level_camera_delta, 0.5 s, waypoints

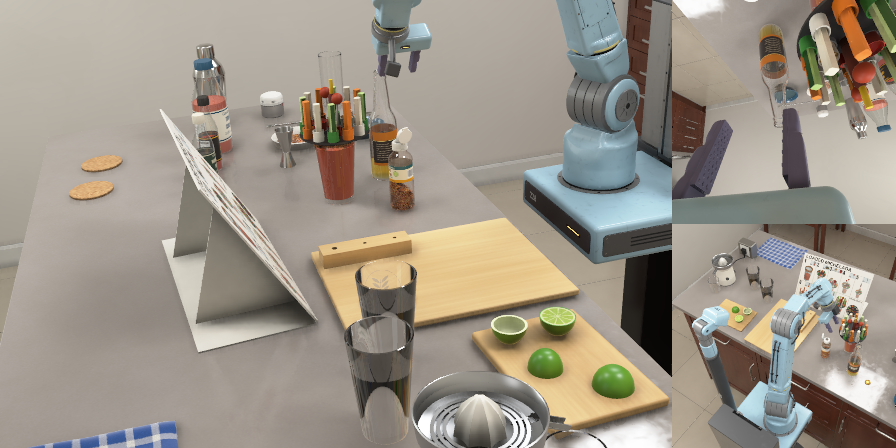R 59 432 1574, -12 88 47, -97 -1 -24, 50. Base. Camera 714, -3 43 90, 100 8 0

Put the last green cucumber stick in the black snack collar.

R555501508493500498500 B500500500
